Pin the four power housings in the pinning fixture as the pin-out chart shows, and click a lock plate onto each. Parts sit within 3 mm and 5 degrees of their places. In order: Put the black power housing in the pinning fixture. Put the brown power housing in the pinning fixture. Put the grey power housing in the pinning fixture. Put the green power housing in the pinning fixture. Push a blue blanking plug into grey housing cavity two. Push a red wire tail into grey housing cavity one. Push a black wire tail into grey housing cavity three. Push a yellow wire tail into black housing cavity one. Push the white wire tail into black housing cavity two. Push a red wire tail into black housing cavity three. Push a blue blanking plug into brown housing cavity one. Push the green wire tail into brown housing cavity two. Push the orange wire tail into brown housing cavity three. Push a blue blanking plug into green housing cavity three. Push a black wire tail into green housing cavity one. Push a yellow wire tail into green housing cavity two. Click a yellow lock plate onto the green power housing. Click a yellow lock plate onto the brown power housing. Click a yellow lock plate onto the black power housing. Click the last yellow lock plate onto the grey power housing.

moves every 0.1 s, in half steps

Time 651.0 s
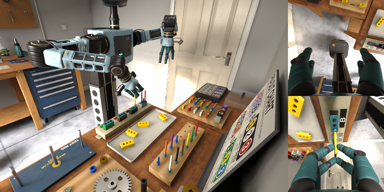C527 R492587430534582546423496563002t518491631i519509631m481505626r481495626e397531405 L538554493500600500451500413111t519566631i519434631m481434631r481566631e552516566

R498512502
hold
hold
hold
hold
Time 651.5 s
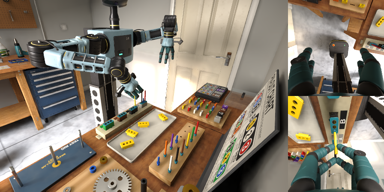C527 R491588430534582546423496563002t518491631i519509631m481505626r481495626e397531405 L538554493500600500451500413111t519566631i519434631m481434631r481566631e552516566

Rt500491500i500511500m500483488r500517488
Rt500485500i500513499
Rt500482499i500512498r500517487
Rt500494500i500507500m500482487r500518487
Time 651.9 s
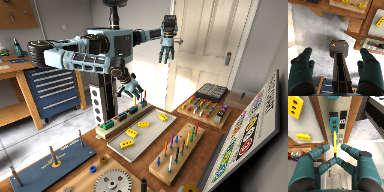C527 R491588430534582546423496563028t518476630i519520630m481505625r481495625e397531405 L538554493500600500451500413111t519566631i519434631m481434631r481566631e552516566

Rt500504501i500500501
Rt501508501i500497501r500518487
Ri500496501m500482487
hold
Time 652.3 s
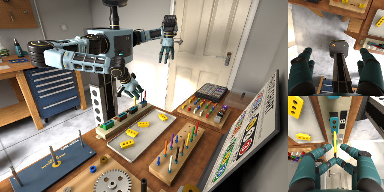C527 R491588430534582546423496563019t519483631i519517631m481505625r481495625e397531405 L538554493500600500451500413111t519566631i519434631m481434631r481566631e552516566

Rt500501500r500518486
Rm500482487
hold
Rm500482487
Rr500519487
Rm500482487
R498500502
R488498489
R479498477
R476498472
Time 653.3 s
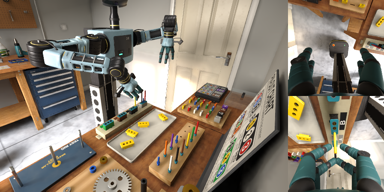C527 R490588429534582546423496563018t519483631i519517631m481505624r481495624e396530406 L538554493500600500451500413111t519566631i519434631m481434631r481566631e552516566

R479500477
R486506489
R493510494
R496516499
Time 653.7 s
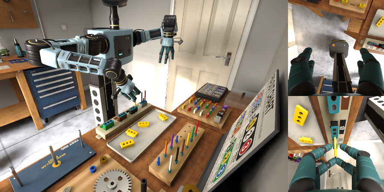C527 R488589425534582546423496563018t519483631i519517631m481505624r481495624e394530407 L538554493500600500451500413111t519566631i519434631m481434631r481566631e552516566

R498520502
R498524502
R498526502
R498526502
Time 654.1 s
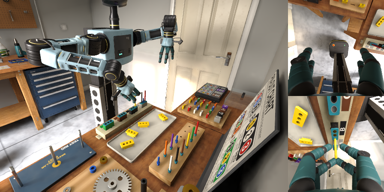C527 R487591425535582546423497563018t519483631i519517631m481505623r481495623e394530407 L538554493500600500451500413111t519566631i519434631m481434631r481566631e552516566

hold
Rm500481487
Rm500480485r500520485
hold
hold
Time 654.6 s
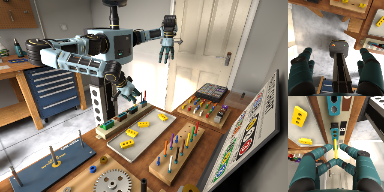C527 R488591425535581547423497563018t519483631i519517631m481505621r481495621e394530407 L538554494500600500452500413111t519566631i519434631m481434631r481566631e552516566

R503488488500506502500t500498500i500502500m500504506r500497505
R511462470500514502500m500519512r500485510
R530450431498532500500r500485510
R546452394498550500500m500517508r500486507
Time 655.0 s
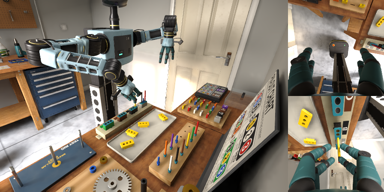C527 R489588421537581544427496568021t519481631i519518631m481517630r481486629e394530407 L538555493500600501451500413111t519566631i519434631m481434631r481566631e552516566

R556464367498564498500m500504502r500494503
R563474354498570498500m500498499r500498501
R567482347499574496500
R568486343499574496500m500497499r500501500
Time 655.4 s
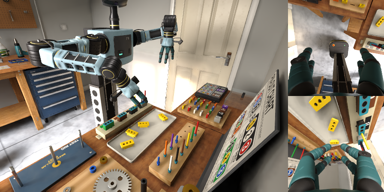C527 R499583399551581529454497589021t519481631i519519631m481521632r481480631e398530405 L538554493500600500451500413111t519566631i519434631m481434631r481566631e552516566

R568486341499576496500m500498500
R566486341497576495500m500498500
R566486341497576495500e573506477 Le500500500
R566486343495576497500e585502476
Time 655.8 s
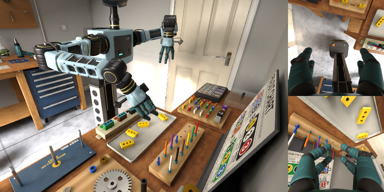C527 R510581373559580507492497600021t519481631i519519631m481519631r481481631e407533401 L538554493500600500451500413111t519566631i519434631m481434631r481566631e552516566

R566484341495576497500
R566486343494576499500
R565490346495576497500
R560498358495570497500
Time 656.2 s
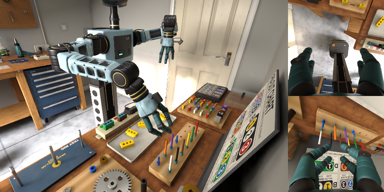C527 R520580348558580483531498595021t519481631i519519631m481518631r481481631e423533398 L538554493500600500451500413111t519566631i519434631m481434631r481566631e552516566

R545520389494556499500
R529538426494538499500
R514538464
hold
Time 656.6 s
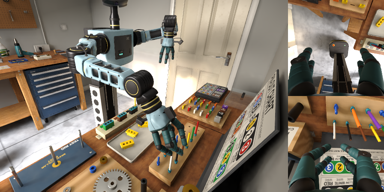C527 R526584332552579468553499585021t519481631i519519631m481518631r481481631e438535399 L538554493500600500451500413111t519566631i519434631m481434631r481566631e552516566

R500510498
hold
hold
hold
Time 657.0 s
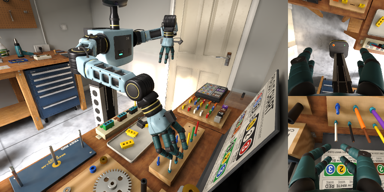C527 R526586332552579466555500584021t519481631i519519631m481518631r481481631e438535399 L538554493500600500451500413111t519566631i519434631m481434631r481566631e552516566

hold
hold
R497512505500502500500
R496526507
R496542507
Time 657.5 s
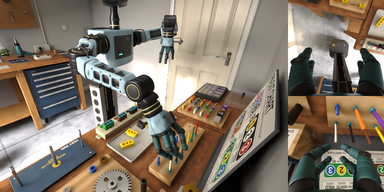C527 R526587332551579466555500583021t519481631i519519631m481518631r481481631e438536399 L538554493500600500451500413111t519566631i519434631m481434631r481566631e552516566

R497544505
R497534503
hold
hold
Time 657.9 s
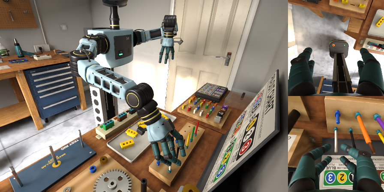C527 R526593332551579466555500583021t519481631i519519631m481518631r481481631e439538399 L538554493500600500451500413111t519566631i519434631m481434631r481566631e552516566

hold
hold
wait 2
Rt500511500i500489500m500483495r500518495
Rm500475489r500525489
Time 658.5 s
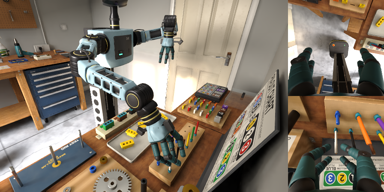C527 R526594332551579466555500583018t519483631i519517631m481516631r481484631e439538399 L538554493500600500451500413111t519566631i519434631m481434631r481566631e552516566

Rm500476488r500524488
Rm500483489r500517489
Rt500503500i500495499m500484489r500516489
Rt500505499i500493498m500484489r500517489
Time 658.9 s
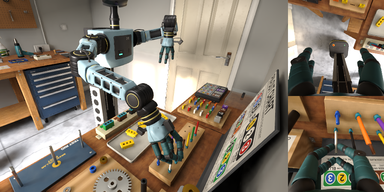C527 R526594332551579466555500583004t519490632i519511632m481505627r481495627e439538399 L538554493500600500451500413111t519566631i519434631m481434631r481566631e552516566

Rt500506498i500491496m500484488r500517488
Rt500507497i500489495m500483488
Rt500507496i500488494m500483488
Rt500508496i500486493m500482488r500517488
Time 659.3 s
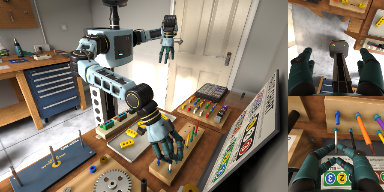C527 R526594332551579466555500583002t519491631i519510632m481505626r481495626e439538399 L538554493500600500451500413111t519566631i519434631m481434631r481566631e552516566

hold
hold
R499486504
R499474504
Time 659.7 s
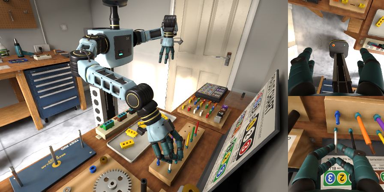C527 R526593332551579466555500583002t519491631i519509631m481505626r481495626e439538399 L538554493500600500451500413111t519566631i519434631m481434631r481566631e552516566

R499460504
R499448504
R499440504
R499432504
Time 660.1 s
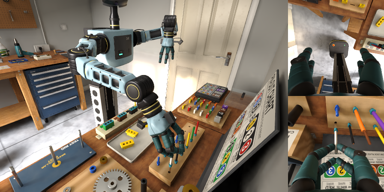C527 R526586332551579466555500583002t519491631i519509631m481505626r481495626e438536399 L538554493500600500451500413111t519566631i519434631m481434631r481566631e552516566

R499426504
R497418505
R495398513
R489382530
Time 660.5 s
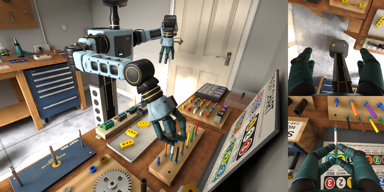C527 R526572333551579466555500583002t519491631i519509631m481505626r481495626e437532399 L538554493500600501451500413111t519566631i519434631m481434631r481566631e552516566

R475398574e437464496
R459430620500494500500
R447472654500476500500
R443500672502452500500
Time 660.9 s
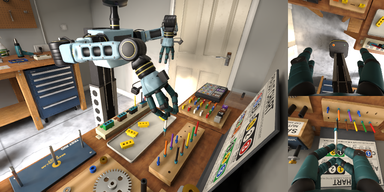C527 R520562350553578468551501586002t519491631i519509631m481505626r481495625e423528398 L538554493500600500451500413111t519566631i519434631m481434631r481566631e552516566

R443520672502428502500
R448530669502410502500
R449532665502400502500
R449534663502394500500
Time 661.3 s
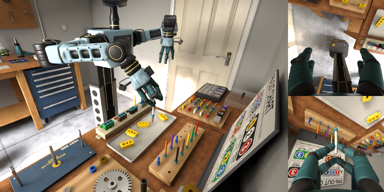C527 R512566376561579494508501600002t519491631i519509631m481505626r481495625e407530401 L538554493500600501451500413111t519566631i519434631m481434631r481566631e552516566

R448532660502394500500
R448532660504392501500
R446532660504392501500
R444532660504396501500
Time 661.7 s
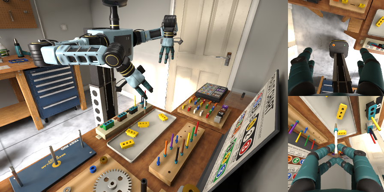C527 R504571401554579528453501588002t519491631i519509631m481505626r481495625e400530404 L538554493500600500451500413111t519566631i519434631m481434631r481566631e552516566

R435530655502410498500
R426528647502428498500
R426530621502452500500
R435530590e458506521 Le500502498
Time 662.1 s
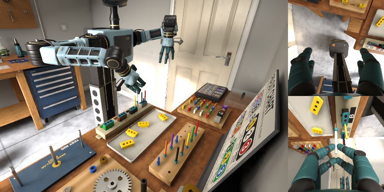C527 R493576422541579546425501566002t519491631i519509631m481505626r481495625e396530406 L538554493500600501451500413111t519566631i519434631m481434631r481566631e552516566

R457524556
hold
hold
hold
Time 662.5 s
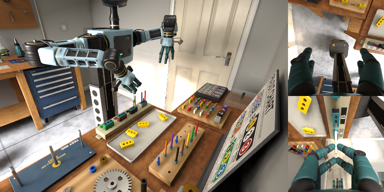C527 R489578427539579547423500563002t519491631i519509631m481505626r481495625e392531408 L538554493500600500451500413111t519566631i519434631m481434631r481566631e552516566

hold
hold
hold
R498504502
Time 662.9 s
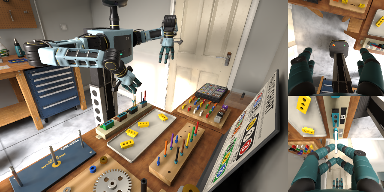C527 R489578427539579548423500563002t519491631i519509631m481505626r481495625e392531408 L538554493500600500451500413111t519566631i519434631m481434631r481566631e552516566

R498508502500500498500
R496512499
R498514500
R498514502
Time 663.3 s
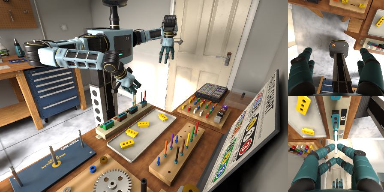C527 R489580427539578548423500563002t519491631i519509631m481505626r481495625e391531408 L538554493500600500451500413111t519566631i519434631m481434631r481566631e552516566

R500514502
R499514504
R499516504
R497516503
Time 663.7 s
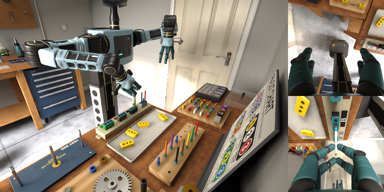C527 R489583427539579548423500563002t519491631i519509631m481505626r481495625e392531408 L538554493500600500451500413111t519566631i519434631m481434631r481566631e552516566

R500514502
R500514502
R500514502
R498514502
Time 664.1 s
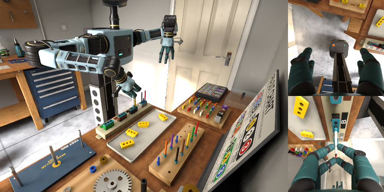C527 R489585427539578548422500563002t519491631i519509631m481505626r481495625e392531408 L538554493500600500451500413111t519566631i519434631m481434631r481566631e552516566

R498514502
R499514504
R499512504
hold
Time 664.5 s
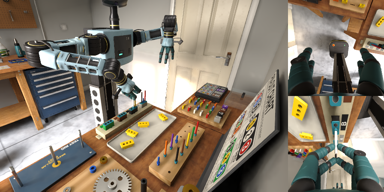C527 R489588427539578548423500563002t519491631i519509631m481505626r481495625e392531408 L538554493500600500451500413111t519566631i519434631m481434631r481566631e552516566

hold
hold
hold
Rt500487500i500511500m500483488r500517488
Rt500479498i500513498r500517487
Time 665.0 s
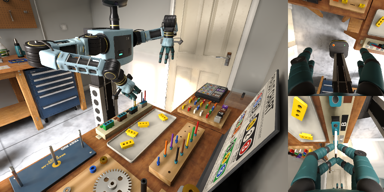C527 R489588427539579548423500563009t519486631i519512631m481505625r481495625e392531408 L538554493500600500451500413111t519566631i519434631m481434631r481566631e552516566

Rt500478497i500512498m500482487
Rt500493499i500507500r500518487
Rt500506501i500499501m500482487r500518487
Rt500511502i500497501
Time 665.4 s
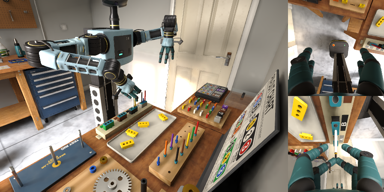C527 R489588427539579548423500563028t519476630i519520631m481505625r481495625e392531408 L538554493500600500451500413111t519566631i519434631m481434631r481566631e552516566

Ri500496501
Rt500505501m500482487r500518487
Rr500518486
hold
Rm500482487
hold
Rm500482487r500519487
hold
R498498500
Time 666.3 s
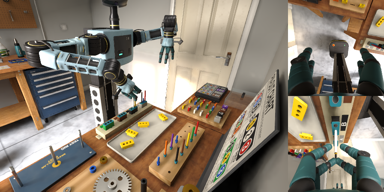C527 R489588427539579548423500563018t519483631i519517631m481505624r481495624e392531408 L538554493500600500451500413111t519566631i519434631m481434631r481566631e552516566

R488498489
R477500476
R473502474
R476504478
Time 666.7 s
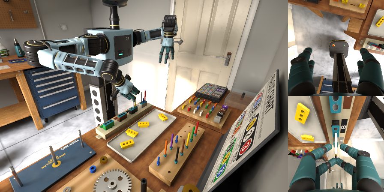C527 R487588424539578548423500563018t519483631i519517631m481505624r481495624e390531409 L538554493500600500451500413111t519566631i519434631m481434631r481566631e552516566

R487508487
R493512494
R498518500
R498520502
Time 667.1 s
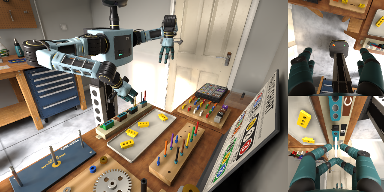C527 R485590422539578548423500563018t519483631i519517631m481505624r481495624e389531410 L538554493500600500451500413111t519566631i519434631m481434631r481566631e552516566

R498522502m500482487
R498524502
R500524502
Rr500519487
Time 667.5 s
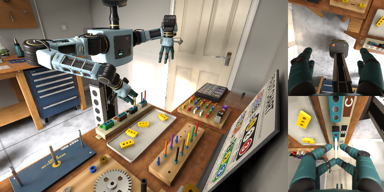C527 R485591422540578548423501563018t519483631i519517631m481505623r481495622e390531409 L538554494500600500451500413111t519566631i519434631m481434631r481566631e552516566

Rr500520485
hold
hold
R509490496499508504500t500498500i500501500m500514509r500483511
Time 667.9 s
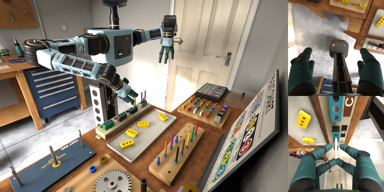C527 R485591422541578548423501563018t519483631i519517631m481505622r481495621e390531409 L538554494500600500451500413111t519566631i519434631m481434631r481566631e552516566

R528462486499518504500m500516510r500479513
R567450464499542504500m500517509r500475513
R604450445497562503500i500501500r500487506
R632462431498580502500m500503501r500500499
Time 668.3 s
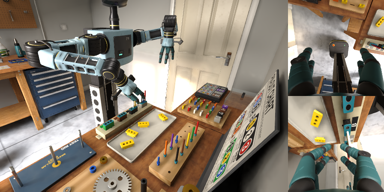C527 R496585416548579538438499579021t519481631i519518631m481521631r481474634e393531407 L538554493500600501451500413111t519566631i519434631m481434631r481566631e552516566

R646472424498590502500r500506498
R653478419498594502500m500498500
R656480416498596502500r500504499e623500462 Le500500500
R656482416498598500500e640494468
